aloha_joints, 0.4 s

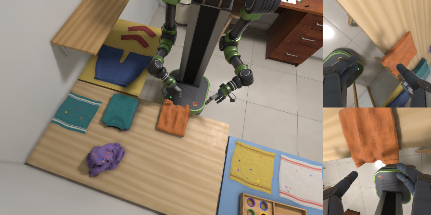R joints -1 -10 119 57 -89 102, 434 -77 101, 18 31 -93, -5 -94 -33, 88, tips 0 -53 145, 12 52 146, -12 52 147. L joints 21 -20 130 60 -78 117, 418 185 135, 31 -33 -89, 60 -65 45, 88, tips 0 53 145, 12 -52 147, -12 -52 147. Torso joints 587. Base. Camera 962 3 1081, -39 -11 -91, -31 95 1
[0.360, -0.356, 2.266, 1.055, -1.369, 2.038, 0.70, 0.000, 0.053, 0.145, 0.012, -0.052, 0.147, -0.012, -0.052, 0.147, -0.024, -0.176, 2.072, 0.999, -1.547, 1.780, 0.70, 0.000, -0.053, 0.145, 0.012, 0.052, 0.146, -0.012, 0.052, 0.147, 0.587, 0.000, 0.000, 0.000]

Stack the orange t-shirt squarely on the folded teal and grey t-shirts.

[0.263, -0.357, 2.230, 1.040, -1.252, 2.052, 0.70, 0.000, 0.053, 0.145, 0.012, -0.052, 0.147, -0.012, -0.052, 0.147, 0.065, -0.264, 2.094, 1.068, -1.408, 1.798, 0.70, 0.000, -0.053, 0.145, 0.012, 0.052, 0.146, -0.012, 0.052, 0.147, 0.587, 0.000, 0.000, 0.000]
